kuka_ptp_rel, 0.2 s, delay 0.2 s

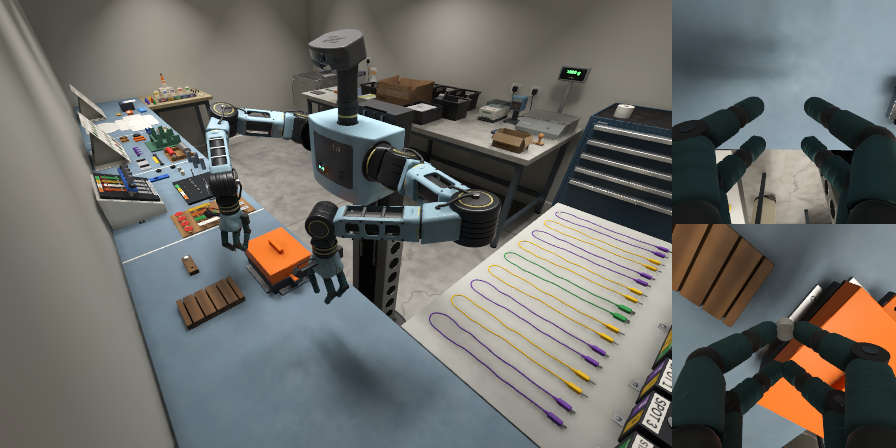R joints 107 25 -114 100 -78 71 31, 452 -66 154, 1 -1 -100, -77 -63 0, 10, tips 19 -12 130, 19 14 130, -19 4 131, -19 -7 131. L joints 110 79 -114 133 -90 84 -37, 355 279 168, 0 0 -100, 0 -100 0, 30, tips 19 23 132, 19 -23 131, -19 -23 131, -19 23 132. Torso joints 716. Base. Camera 667 739 768, -49 -65 -57, -79 62 -3

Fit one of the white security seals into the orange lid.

R: PTP_REL {A1 0.30, A2 -7.91, A3 1.37, A4 -1.00, A5 1.24, A6 -0.95, A7 16.31}
R: GRIP(0.0)
L: GRIP(30.2)
